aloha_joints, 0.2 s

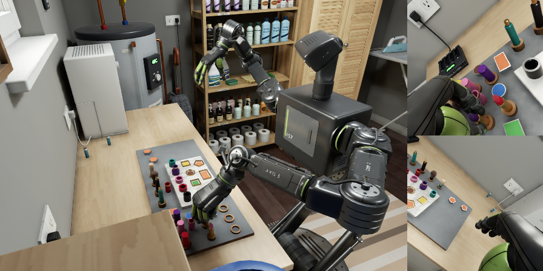R joints 52 108 4 120 114 -97 29, 289 -381 294, 0 -1 -100, 100 0 0, 96, tips 15 -12 123, 21 106 124, 4 106 125, -13 107 122, -28 104 102. L joints 98 38 -94 108 60 -74 71, 549 107 51, 1 0 -100, -100 8 -1, 10, tips 15 -33 124, 24 -58 126, 7 -59 126, -9 -40 66, -21 -39 59. Torso joints 343. Camera 786 659 674, -34 -80 -49, -91 41 -3
[1.711, 0.666, -1.640, 1.892, 1.047, -1.294, 1.235, 0.11, 0.015, -0.033, 0.124, 0.024, -0.058, 0.126, 0.007, -0.059, 0.126, -0.009, -0.040, 0.066, -0.021, -0.039, 0.059, 0.915, 1.884, 0.066, 2.092, 1.992, -1.690, 0.509, 1.00, 0.015, -0.012, 0.123, 0.021, 0.106, 0.124, 0.004, 0.106, 0.125, -0.013, 0.107, 0.122, -0.028, 0.104, 0.102, 0.343]

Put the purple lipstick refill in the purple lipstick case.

[1.712, 0.666, -1.640, 1.892, 1.048, -1.294, 1.234, 0.06, 0.015, -0.032, 0.124, 0.024, -0.057, 0.126, 0.007, -0.053, 0.126, -0.010, -0.041, 0.066, -0.021, -0.039, 0.059, 0.916, 1.883, 0.065, 2.092, 1.992, -1.691, 0.509, 1.00, 0.015, -0.012, 0.123, 0.021, 0.106, 0.124, 0.004, 0.106, 0.125, -0.013, 0.107, 0.122, -0.028, 0.104, 0.102, 0.343]
